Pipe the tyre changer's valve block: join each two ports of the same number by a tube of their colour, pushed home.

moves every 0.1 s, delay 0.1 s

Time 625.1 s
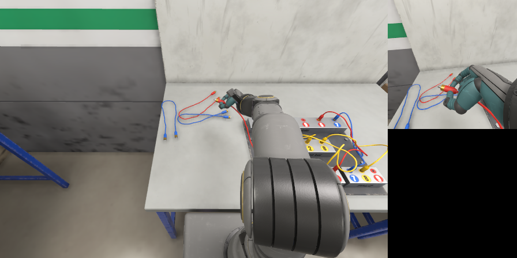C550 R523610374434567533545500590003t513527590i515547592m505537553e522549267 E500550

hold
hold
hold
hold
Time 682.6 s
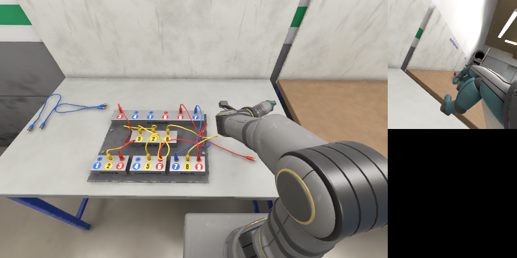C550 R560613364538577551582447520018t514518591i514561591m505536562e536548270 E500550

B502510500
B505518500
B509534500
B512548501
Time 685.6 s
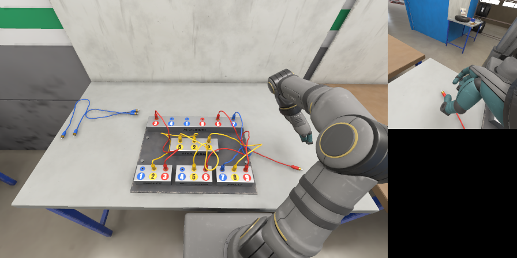C550 R594624344549586512502513401018t514518591i514561591m505536562e562559290 E500550

R497513487490531502500e508520521
R498506493494517501500
hold
hold
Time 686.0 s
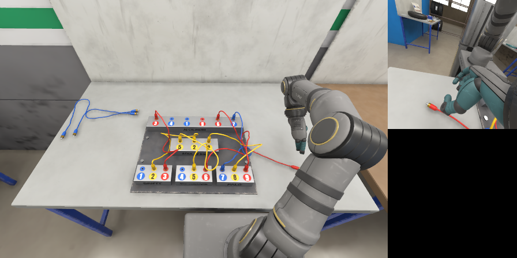C550 R593630337544588480458501409018t514518591i514561591m505536562e566567298 E500550

hold
hold
R497511501499499499500
R495523502498499497500
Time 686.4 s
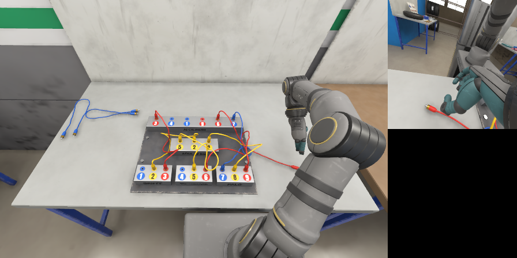C550 R593630337543588479457500410018t514518591i514561591m505536562e566567299 E500550

R492533502496498492500
R492536503494497486500
R492535502493496482500
R493534502492495481500
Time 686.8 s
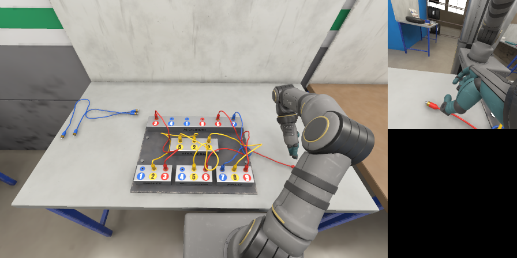C550 R591640337554581476459500409018t514518591i514561591m505536562e565571304 E500550

R495536501492495482500
R498537500493496484500
R503535498
R506529497
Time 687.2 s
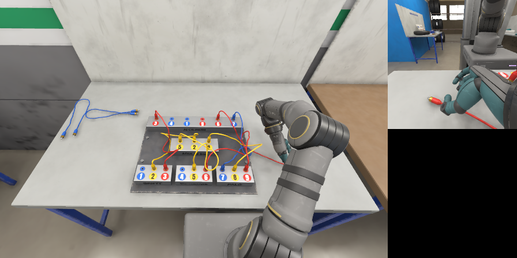C550 R590651337568568473463499407018t514518591i514561591m505536562e563578311 E500550

R507519497
R504510498
hold
hold
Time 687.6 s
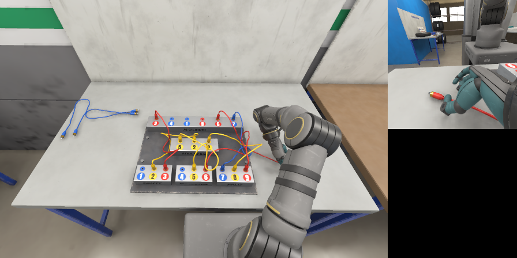C550 R592656337569567472464499407018t514518591i514561591m505536562e564581312 E500550

hold
hold
R508504497
R516509495
R522515492
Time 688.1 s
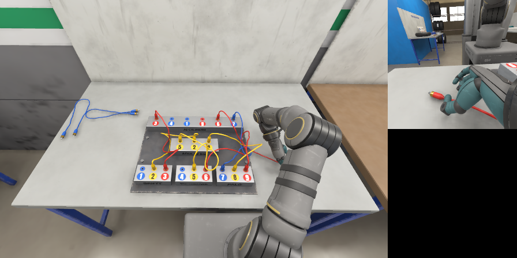C550 R593657336569567473464500407018t514518591i514561591m505536562e564581312 E500550

R523518492501501499500
R517519494
R510518496
R505513498500500500500
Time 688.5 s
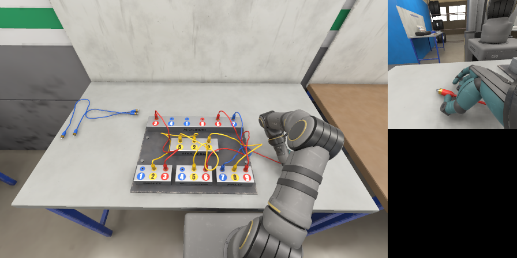C550 R599662334569567472463500407018t514518591i514561591m505536562e567583312 E500550

hold
hold
Rt500503500i500497500
Rt500505500i500495500
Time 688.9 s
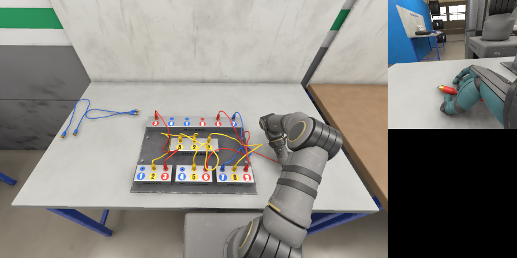C550 R600664334569567472463500407018t514518591i514561591m505536562e568585313 E500550

hold
Ri500495500
Rt500502500i501495500
hold
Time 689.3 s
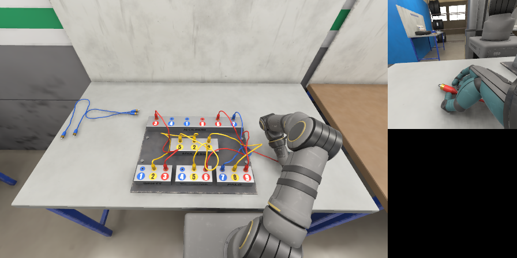C550 R600664334569567472463500407011t514522591i514556591m505536562e568585313 E500550

Rt500502500i501495500
R500500500t500503500i500495500
Rt500503500i500495500
Rt500503500i500495500
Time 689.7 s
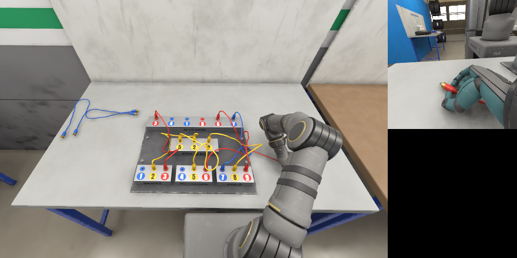C550 R600664334569567472463500407006t515525591i515550592m505536562e568585313 E500550

Rt499499500i500499500
Rt500504498i501495498m500500499
Rt501510496i502491495m501500497
Rt501513494i502488493
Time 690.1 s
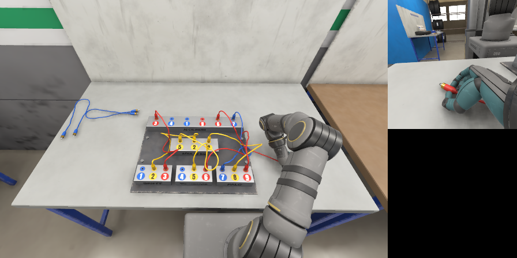C550 R600665334569567472463500407005t515525591i515548592m505536562e568585313 E500550

R500498500t500509496i501492495
R500490500t500506498i500495498m500500497
R500479500
R500467500
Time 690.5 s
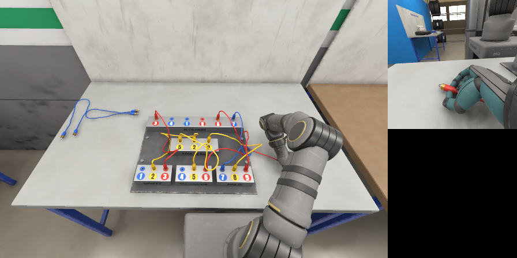C550 R600663334569567472463500407004t514526591i516547592m506537560e568585312 E500550

R500462500i501494497m500500497
R500469500
hold
R500492500
